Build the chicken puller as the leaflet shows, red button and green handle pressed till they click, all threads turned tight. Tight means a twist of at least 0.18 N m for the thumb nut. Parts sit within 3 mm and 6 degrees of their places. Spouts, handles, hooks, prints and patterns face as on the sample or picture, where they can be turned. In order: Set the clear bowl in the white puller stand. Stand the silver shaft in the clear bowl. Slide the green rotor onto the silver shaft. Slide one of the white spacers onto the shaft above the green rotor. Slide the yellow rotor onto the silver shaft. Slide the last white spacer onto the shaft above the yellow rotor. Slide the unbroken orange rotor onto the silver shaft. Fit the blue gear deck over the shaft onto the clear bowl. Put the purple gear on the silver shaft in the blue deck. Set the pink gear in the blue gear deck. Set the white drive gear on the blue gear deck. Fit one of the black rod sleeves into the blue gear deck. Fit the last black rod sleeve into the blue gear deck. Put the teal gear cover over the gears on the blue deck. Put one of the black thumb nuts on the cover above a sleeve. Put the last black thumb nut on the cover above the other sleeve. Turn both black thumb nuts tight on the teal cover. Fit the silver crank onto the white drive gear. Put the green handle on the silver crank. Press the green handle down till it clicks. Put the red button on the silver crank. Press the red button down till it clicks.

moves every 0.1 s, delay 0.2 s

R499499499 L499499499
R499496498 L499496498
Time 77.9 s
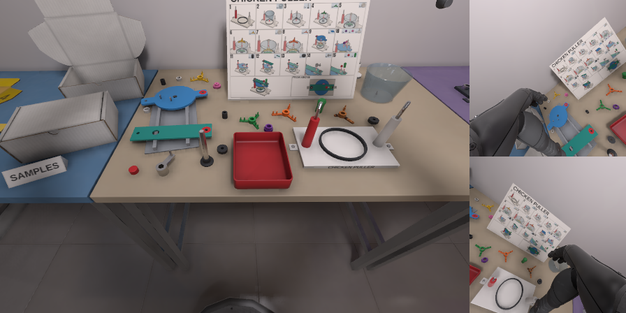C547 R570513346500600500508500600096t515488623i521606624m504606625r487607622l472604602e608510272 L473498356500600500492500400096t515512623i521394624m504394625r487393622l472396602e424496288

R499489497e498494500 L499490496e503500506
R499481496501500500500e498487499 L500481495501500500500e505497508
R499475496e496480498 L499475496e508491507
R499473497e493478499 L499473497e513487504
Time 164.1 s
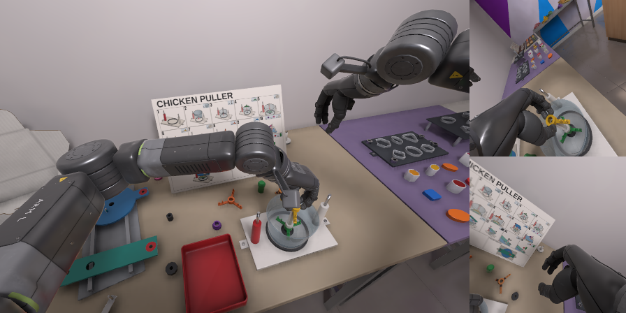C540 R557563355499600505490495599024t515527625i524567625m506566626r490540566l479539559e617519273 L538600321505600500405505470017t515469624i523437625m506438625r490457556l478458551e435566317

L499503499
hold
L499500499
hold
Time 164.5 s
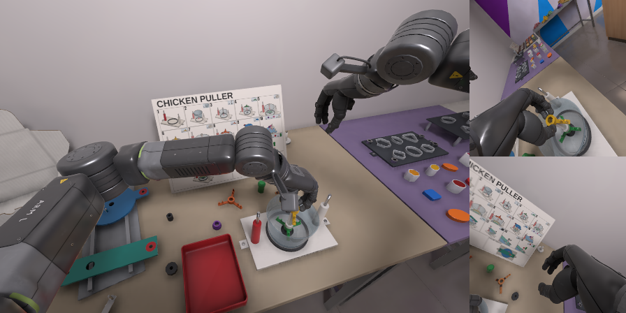C540 R557563355499600505490495599024t515527625i524567625m506566626r490540566l479539559e617519273 L538602321505600500405505470017t515469624i523437625m506438625r490457556l478458551e435567317

hold
L499511499
L499522499500501500500
L498527499
L498523500500501499500
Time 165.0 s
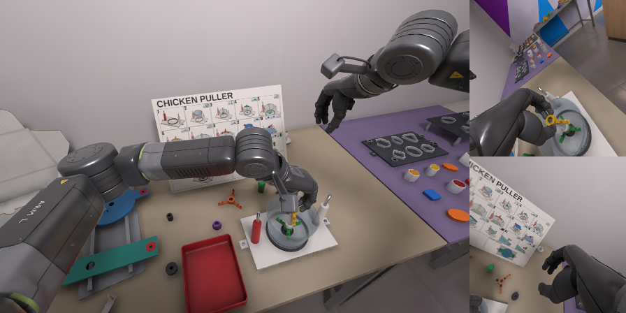C540 R557563355499600505490495599024t515527625i524567625m506566626r490540566l479539559e617519273 L538603321505600500405505470017t515469624i523437625m506438625r490457556l478458551e434568316

L498518499500502499500
L499511499t500492498i500504499
L499507500
L499505499
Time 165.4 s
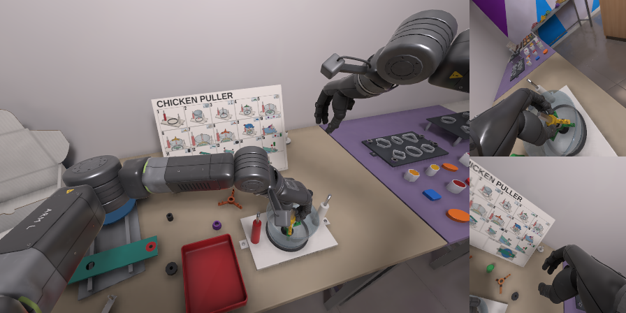C540 R557563355499600505490495599024t515527625i524567625m506566626r490540566l479539559e617519273 L538614321505600500404505472017t515469624i523437625m506438625r490457556l478458551e433574315

Lt500493498i499503499m500503499
hold
hold
Lt500497499i500502499m500502499
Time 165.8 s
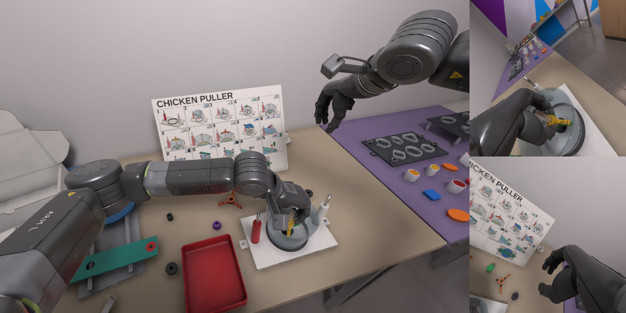C540 R557563355499600505490495599024t515527625i524567625m506566626r490540566l479539559e617519273 L538616321505600500404505473017t515469624i524437625m506438625r490457556l478458551e433575314

L499498500t501500500i501500500m500501500
Lt500501500i500499500m500499500
L499498499t500501500i500498500m500498500
Lt500502500i500497500m500497500
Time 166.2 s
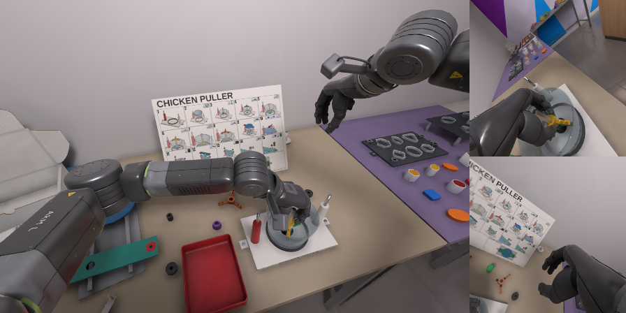C540 R557563355499600505490495599024t515527625i524567625m506566626r490540566l479539559e617519273 L538616322505600500404505473019t515471624i524437625m506437625r490457556l478458551e433575314

L499497499t500502500i500497500m500497500
L499489499t500503500r500501502l500501501
L499479499t500503500i500498500m500497500r500502503
L499463499t500506500i500495501m500494500r500503504l501502505e502476506
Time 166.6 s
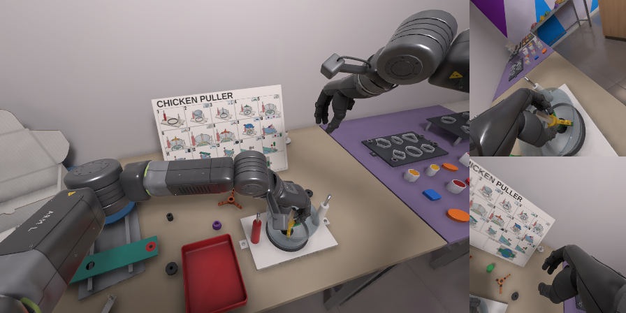C540 R557563355499600505490495599024t515527625i524567625m506566626r490540566l479539559e617519273 L538616322505600500404505473024t515472624i524434625m506434625r490457556l478458551e433575314

L496452501501499500500r500501506l501501504
L481459506500493500500
L464476511500486500500r500500504l500500502
L447488515500479500500
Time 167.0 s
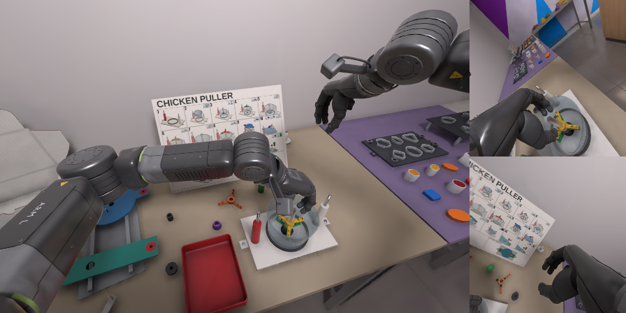C540 R557563355499600505490495599024t515527625i524567625m506566626r490540566l479539559e617519273 L537602322505600500404505472034t515478624i524429626m506429625r490460561l479461555e433567316

L439495515500474500500r500500502l500500502
L435500514500468500500
L435502512500465500500r500500501l500500502
L436504509500463501500e459499478
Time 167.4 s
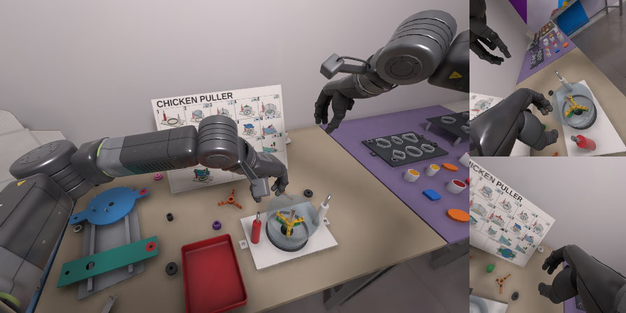C540 R557563355499600505490495599024t515527625i524567625m506566626r490540566l479539559e617519273 L515596328505600502419506442036t515479624i524428626m506428625r490460565l478461558e412564310

L437506508500461501500e465497479
L438507507500460501500
L440508505499460501500
L440507504499460501500
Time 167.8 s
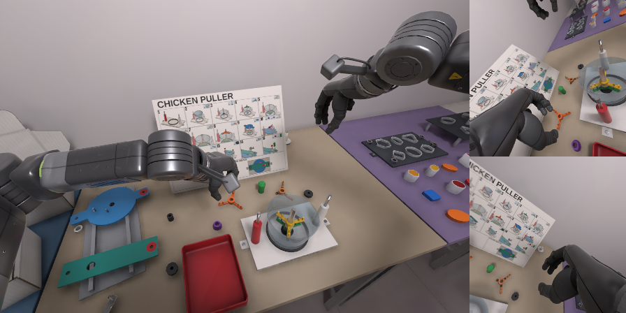C540 R557563355499600505490495599024t515527625i524567625m506566626r490540566l479539559e617520273 L491598332504600504455506411036t515479624i524428626m506428625r490460566l478461559e399564303

L441508502500460501500
L442509501500459501500e486501486
L443509500500459501500e485501486
L441510499500459501500e487501485
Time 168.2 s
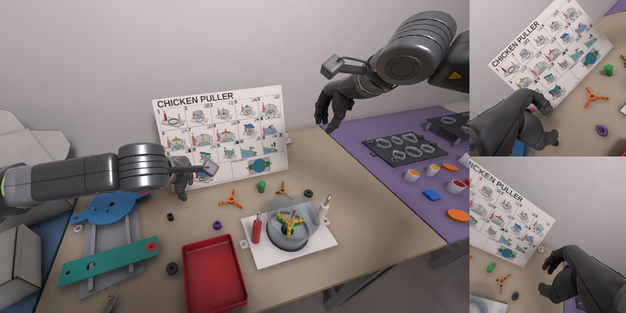C540 R557563355499600505490495599024t515527625i524567625m506566626r490540566l479539559e617519273 L463601334501600505518505402036t515479624i524428626m506428625r490460566l478461559e389565294

L441511498499460501500e486492485
L439512497499460501500e485484484
L438511496499459501500e483484482
L438512493500461501500e485490480
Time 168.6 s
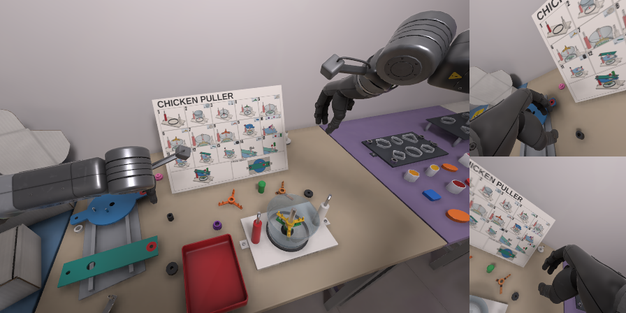C540 R557563355499600505490495599024t515527625i524567625m506566626r490540566l479539559e617520273 L438606334498600504570505429036t515479624i524428626m506428625r490460566l478461559e382561286

L438513491500463501500e483496476
L437515489500465501500e483500473
L438516487499469500500e485501472
L442516484499474500500e486498472
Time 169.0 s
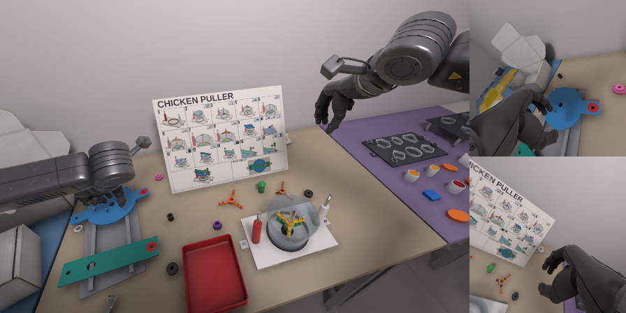C540 R557563355499600505490495599024t515527625i524567625m506566626r490540566l479539559e618520273 L415611332496600502596505471036t515479624i524428626m506428625r490460566l478461559e377559279

L450516483500478501500
L467514487500486501500
L485511492500493500500
L496508497
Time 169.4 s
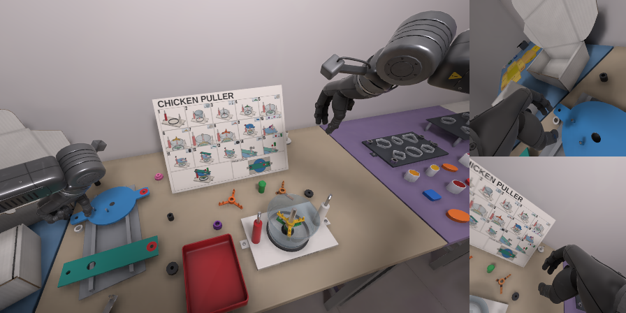C540 R557563355500600505490495599024t515527625i524567625m506566626r490540566l479539559e618519273 L390618326495600499599505511036t515479624i524428626m506428625r490460566l478461559e371558268

L500504499
L501501500
hold
L501499499
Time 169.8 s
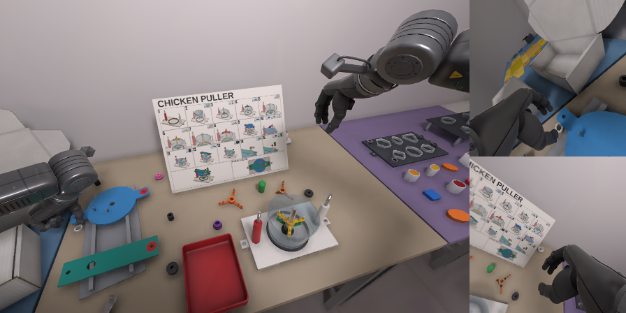C540 R557563355500600505490495599024t515527625i524567625m506566626r490540566l479539559e618519273 L386622324495600499598505517036t515479624i524428626m506428625r490460566l478461559e370559266

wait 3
L502499500
L503499500
hold
hold
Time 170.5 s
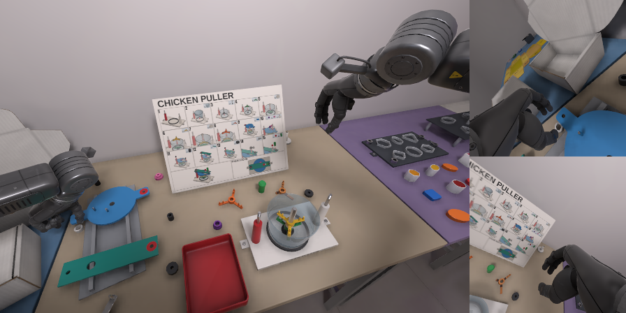C540 R557563355500600505490495599024t515527625i524567625m506566626r490540566l479539559e618519273 L386622324495600499598505517036t515479624i524428626m506428625r490460566l478461559e370559266

hold
L501502499
L502506499
L502511499
L501513499
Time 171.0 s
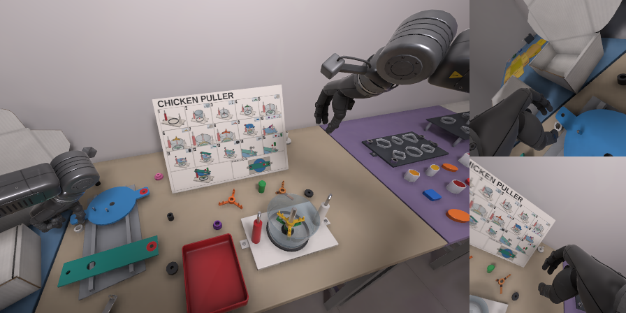C540 R557563355500600505490495599024t515527625i524567625m506566626r490540566l479539559e618519273 L387623324495600499598505517036t515479624i524428626m506428625r490460566l478461559e370559266

L501512499
L501509499
L500506499500498501500
L500503499500495501500
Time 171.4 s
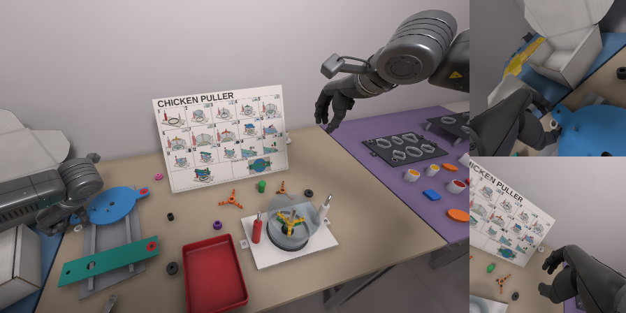C540 R557563355500600505490495599024t515527625i524567625m506566626r490540566l479539559e618519273 L387628324495600499598505517036t515479624i524428626m506428625r490460566l478461559e371561267

L499503498500490500500
L497503498500487500500t501498500i500501499m500502500
L496503498500488500500t502496500i499503500l501500500
L497503498499490501500t503491499i499505499m500503499r500500497l501500498
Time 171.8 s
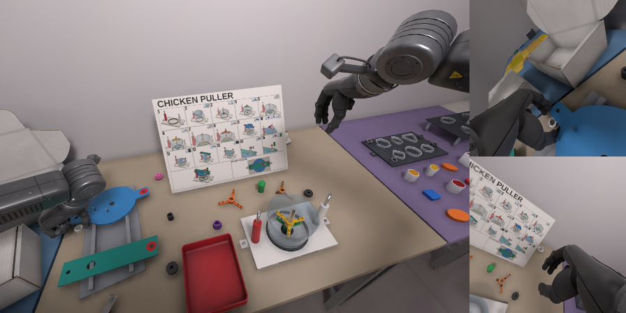C540 R557563355499600505490495599024t515527625i524567625m506566626r490540566l479539559e617519274 L387629324495600499597505524036t514479624i524428626m506428625r490460566l478461559e371561269

L496503498499493501500t503488498i499506499m500504499
L496503498t502491499i500504499m500503499r500500497l501500497
L496503498499497501500t502492499i500503500m500503500r500500497
L498502498t501498500r500500497l500500498
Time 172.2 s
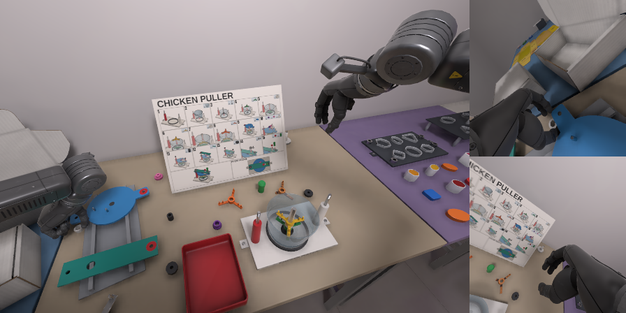C540 R557563355499600505490495599024t515527625i524567625m506566626r490540566l479539559e617519274 L386629323496600499593504537028t514474624i523433625m506431624r490460564l479461558e372562270

L500500499500499500500t500498500i500502500m500502500r500500497l500500498
L502500499t500497500i500503500m500503500r500500497l500500498
Ll500499498
Lt500499500m500501500r500499498
